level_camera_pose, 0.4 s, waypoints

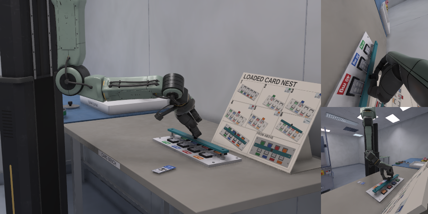R 132 420 1652, 56 82 9, -17 0 99, 8, tips 23 36 129, 24 73 131, 8 54 76, -14 52 68. Base. Camera 1326, 0 19 98, 100 1 0
R533605663556582509483500599008t500500500i500500500m500500500r500500500 B500500500

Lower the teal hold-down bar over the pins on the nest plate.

R533607663556582509483500599000t500506497i501492496
